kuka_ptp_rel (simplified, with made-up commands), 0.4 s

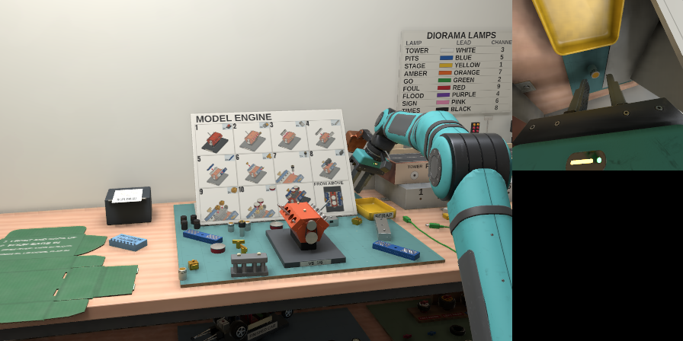R joints -7 37 59 27 73 -31, 1036 220 52, 15 46 -88, -57 77 30, 32. Camera -433 289 473, 96 15 -24, 15 -99 -1

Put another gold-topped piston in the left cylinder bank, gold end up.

PTP_REL {A1 -0.05, A2 0.08, A3 0.71, A4 0.11, A5 -0.73, A6 -0.34}
